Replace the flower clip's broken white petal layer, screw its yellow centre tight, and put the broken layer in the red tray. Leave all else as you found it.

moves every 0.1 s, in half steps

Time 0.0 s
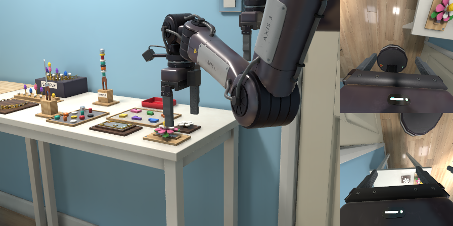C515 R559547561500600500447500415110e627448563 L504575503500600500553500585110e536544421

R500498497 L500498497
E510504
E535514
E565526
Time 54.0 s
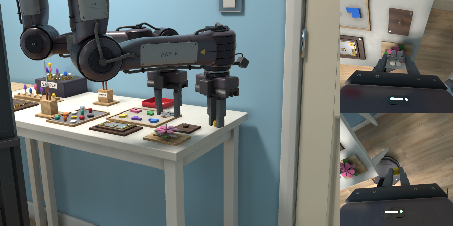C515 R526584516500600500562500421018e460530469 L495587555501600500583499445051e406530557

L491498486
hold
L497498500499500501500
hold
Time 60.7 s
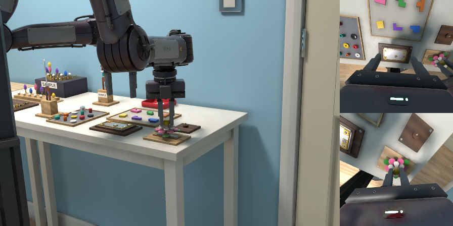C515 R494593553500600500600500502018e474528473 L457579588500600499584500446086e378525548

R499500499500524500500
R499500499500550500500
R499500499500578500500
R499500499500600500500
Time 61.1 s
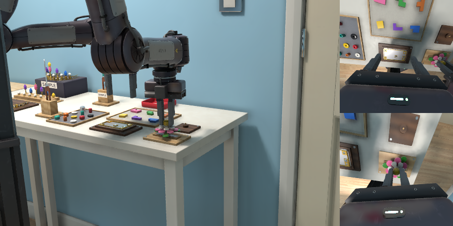C515 R494593553500600499591500458018e471528472 L457578588500600499584500446086e378525549

R500500497503608500500
R500500497503608500500
R501500499500610500500
R501500499500610500500
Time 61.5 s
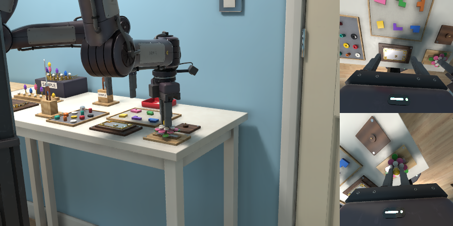C515 R493593553500600500529500404018e467529470 L457578588500600499584500446086e378525549

R501500499500610500500
R501500499500608500500
R501500496500608500500
R501500496501610499500
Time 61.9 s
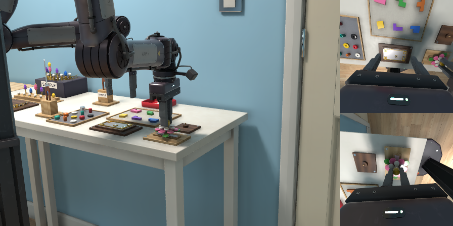C515 R493593554499600500449500414018e464530469 L457579588500600499584500446086e378525549

R501500496499610499500
R501500496499610499500
R501500496499610499500
R501500496500608500500e492496517
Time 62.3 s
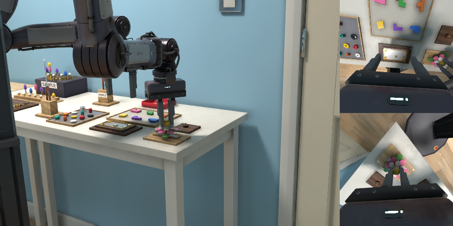C515 R493593554500600500402500481018e462530469 L457579588500600499584500446086e378525549

R501500496500610500500
R501500496499610499500
R500500494497610500500
R500500494499610501500e498498514
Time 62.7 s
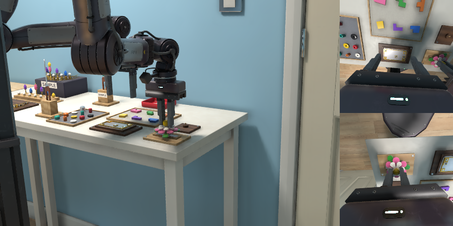C515 R494593554500600500421499561018e460529474 L457579588500600499584500446086e378525549

R498500496500610500500e503500503
R498500496499610499500e504500501
R498500496499608499500e504500501
R500500497499608501500e502500504
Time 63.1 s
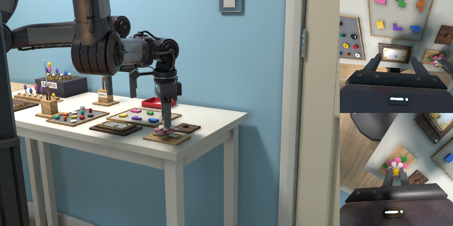C515 R494593553500600501492499600018e460529474 L458579588500600499584500446086e378525549

R500500497499610501500e502500504
R498500496499610499500e503498503
R498500496499610499500e503500500
R500500497500610500500e501500499
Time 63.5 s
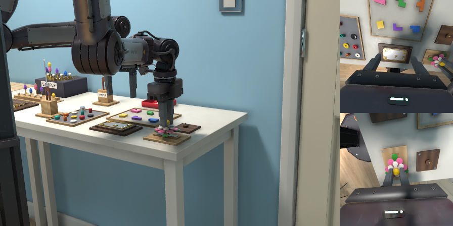C515 R494593553500600500569500573018e460529474 L457579588500600499584500446086e378525548

R500500497500610500500e501500501
R499500499500610500500e500500503
R499500499500610500500e502500504
R499500499500606500500e501500501
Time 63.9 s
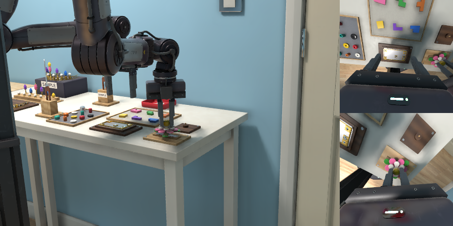C515 R494594553499600500600501498018e460529474 L457579588500600499584500446086e378525549

R500500497500588500500
R500500497500564500513e501498501
R499500499499534499500
R500500497
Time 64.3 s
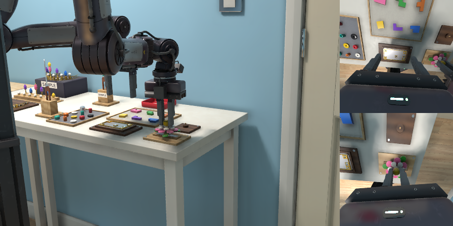C515 R494594553500600499591500459018e461529474 L457578588500600499584500446086e378525549

hold
hold
hold
R499498499503496500500
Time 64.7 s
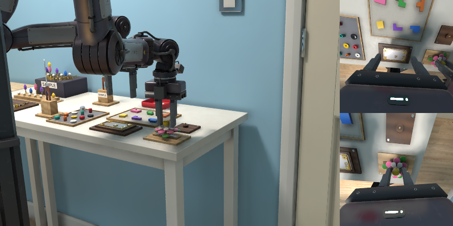C515 R494594553500600500592500460031e461529474 L458579588500600499584500446086e378525549

R499498499501476501500
R499498499500452500500
R501498499500422500500
R500500497500400500500
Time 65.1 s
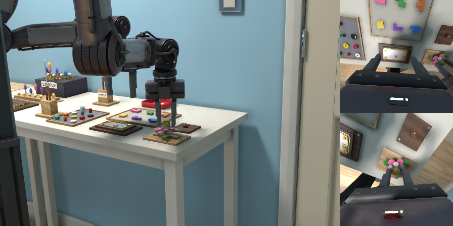C515 R494594554500600500600500504031e461529472 L457579588500600499584500446086e378525548

R500500497500390500500
R500498497500388500500
R500498497501390501500
R500498497501390501500
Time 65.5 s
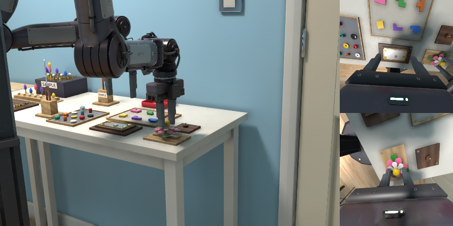C515 R494594553500600500563500578031e463529469 L457578588500600499584500446086e378525548

R500498497500388500500
R499498499500388500500
R499500499501390501500
R500500497501390501500
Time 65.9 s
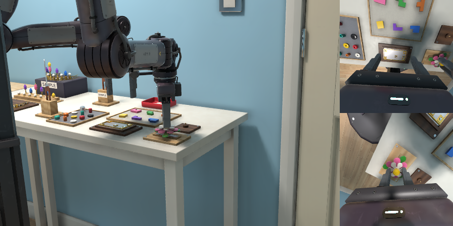C515 R494594553500600500483500598031e465529468 L458579588500600499584500446086e378525548

R500500497500390500500
R499498499500390500500e523496513
R499498499500390500500
R499498499500388500500
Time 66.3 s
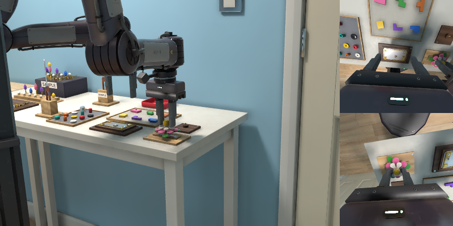C515 R494594553500600500415500552031e469529470 L458579588500600499584500446086e378525548

R499500499500388500500
R500500497500390500500
R499498499499390501500
R499498499499388501500
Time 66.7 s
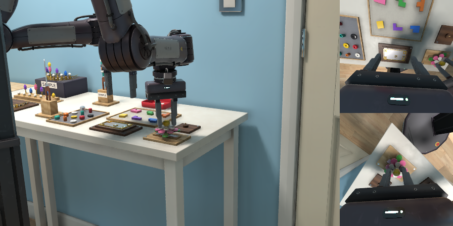C515 R494594554500600500405500470031e475527473 L457578588500600499584500446086e378525548

R499498499500388500500
R500498497500390500500e534490510
R498500496500390500500e514494505
R498500496500390500500e506498503
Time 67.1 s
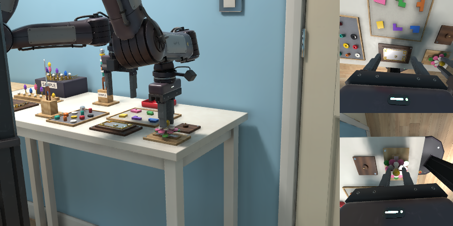C515 R494594553500600500460500409031e482525476 L458579588500600499584500446086e378525548

R500498497500390500500e500500503
R499498499500388500500e499500501
R499498499500390500500e500498503
R500498497500390500500e501498501
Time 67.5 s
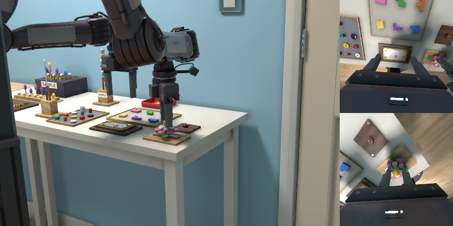C515 R494594553500600500542500409031e481525476 L457579588500600499584500446086e378525548

R499498499500388500500e504498501
R499500499500388500500e504498501
R500500497500388500500e503500500
R500498497501392501500e504500501
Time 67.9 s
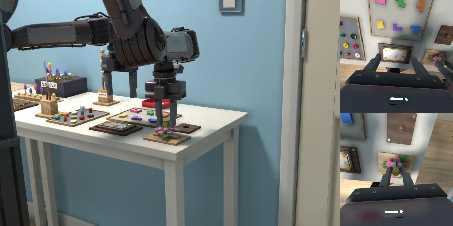C515 R494594553500600500596500471031e482525476 L458579588500600499584500446086e378525548

R499498499501412501500e500500500
R499498499500436500469e501498501
R499498499500466500500
hold
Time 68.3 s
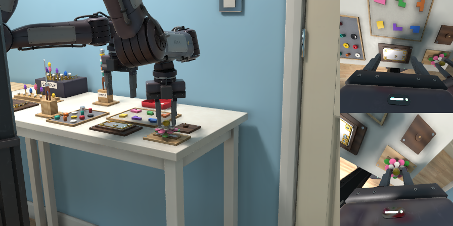C515 R494594553500600500599500511031e482525476 L457578588500600499584500446086e378525548

hold
hold
hold
hold
hold
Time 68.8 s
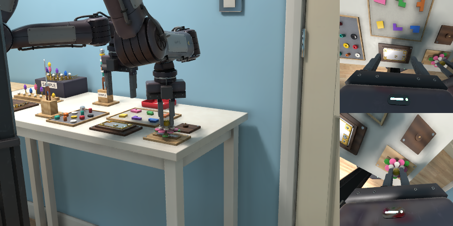C515 R494594553500600500599500510018e482525476 L457579588500600499584500446086e378525548

R500498497500522500500
R500498497500550500500
R499498499501580499500
R499500499501600499500e457516482
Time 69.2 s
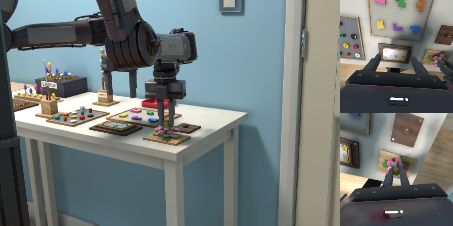C515 R494594554500600500594500465018e478526475 L457579588500600499584500446086e378525548

R500500497500608500500
R500498497500610500500
R500500497500612500500
R500500497500612500500
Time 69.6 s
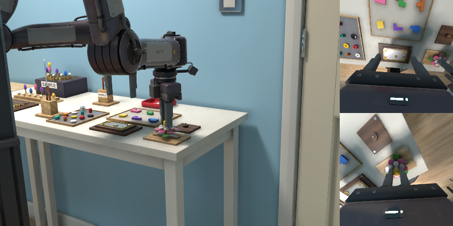C515 R494594553500600500536500407018e470529471 L457579588500600499584500446086e378525549

R500500497500610500500
R500500497500610500500
R500500497499612499500
R500500497499610499500
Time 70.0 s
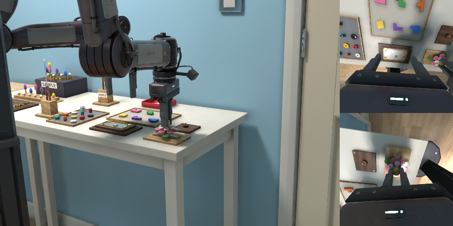C515 R494594554500600500453499412018e466529469 L457579588500600499584500446086e378525549

R500500497501610499500
R501498496501612499500
R501498496500610500500
R500500497500610500500
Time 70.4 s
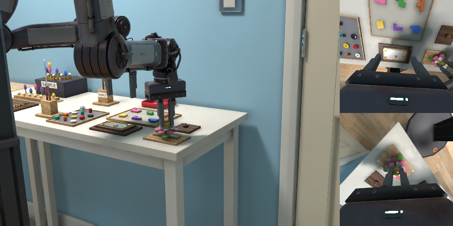C515 R494594553500600501406500466018e463530468 L457579588500600499584500446086e378525549

R500500497499612499500
R500500497500612500500
R500498497500610500500
R500498497500610500500
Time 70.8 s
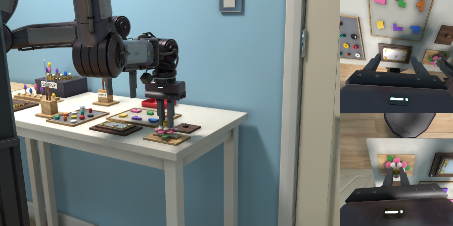C515 R493594554500600500418500557018e462529470 L457579588500600499584500446086e378525549

R500500497500610500500e491494527
R500500497500612500500e494494524
R500500497500612500500e499498513
R500500497500612500500e502500504
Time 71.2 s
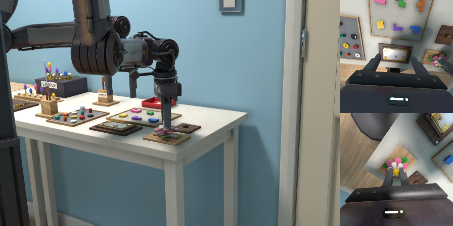C515 R494594554500600500490500599018e460529474 L457579588500600499584500446086e378525549

R500500497500610500500e503498503
R500500497500610500500e501498501
R500500497500612500500e503500500
R500500497500612500500e501500501
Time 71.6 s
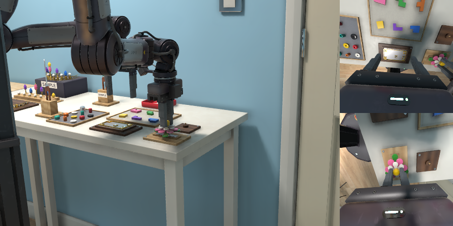C515 R494594553500600500568500574018e460529474 L457579588500600499584500446086e378525548

R500500497500612500500e501500501
R500500497500612500500e501500501
R500498497500612500500e501500501
R500498497500608500500e502498504
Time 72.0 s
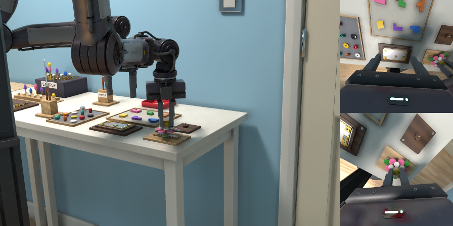C515 R494594553500600500600500498018e460529474 L457579588500600499584500446086e378525549

R500500497500588500500e501498501
R500500497500564500513
R500500497500534500500
hold
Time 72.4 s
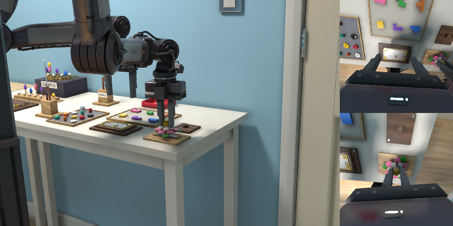C515 R494594553500600500591500460026e460528475 L457579588500600499584500446086e378525548

hold
R500498497500496500500
R497498497500476500500
R499498499500452500500
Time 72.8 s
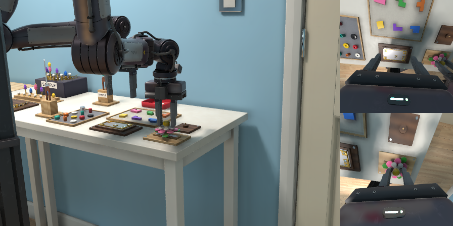C515 R494594553500600500596500471031e460529474 L457579588500600499584500446086e378525548

R500498497500422500500
R500498497501400499500
R500500497500390500500
R499498499501388501500
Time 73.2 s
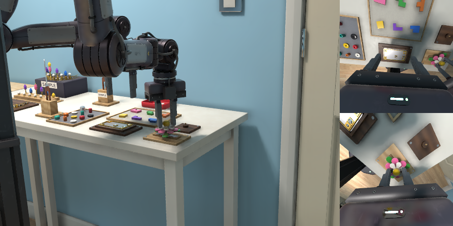C515 R494594553500600499589500545031e462529471 L457578588500600499584500446086e378525548

R500498497501390501500
R500500497500390500500
R499498499500390500500
R499498499500388500500
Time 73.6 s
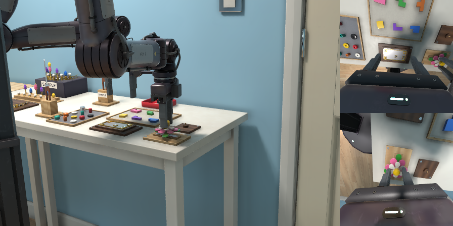C515 R493594553500600500525500597031e464529468 L457579588500600499584500446086e378525548

R500498497500390500500
R500498497501390501500
R499500499501388501500e518498510
R499500499500390500500
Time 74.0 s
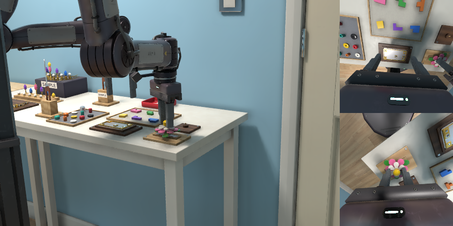C515 R494594553500600500443500582031e466529469 L457579588500600499584500446086e378525548

R500498497500390500500
R499498499500390500500
R499498499500390500500
R497500497499388501500
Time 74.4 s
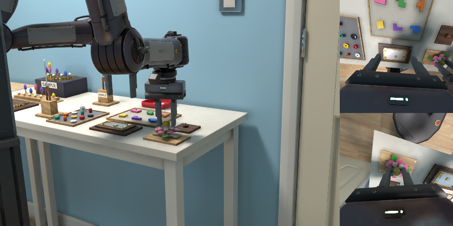C515 R494594553500600500401500512031e471528471 L457578588500600499584500446086e378525548

R499500499500388500500
R500498500500390500500
R500498497500390500500
R500498497500390500500e539486514
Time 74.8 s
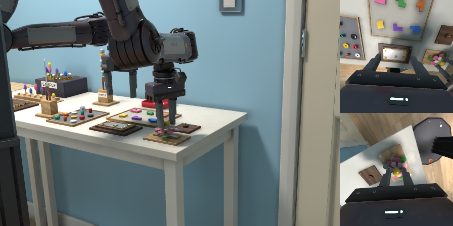C515 R494594553500600500426500433031e480526475 L458579588500600499584500446086e378525548

R498500496500390500500e520492507
R497498497500390500500e506496505
R499498499500390500500e500498503
R499498499500388500500e502498504
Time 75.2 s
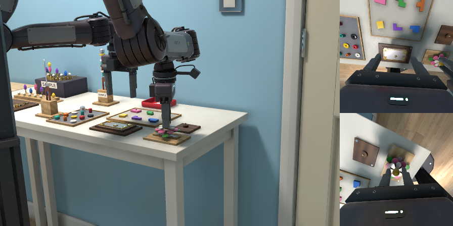C515 R494594553500600500501500400031e482525476 L457578588500600499584500446086e378525548

R499500499500388500500e503498503
R501500499500390500500e501500501
R500498497500388500500e504498501
R499498499500388500500e523492505
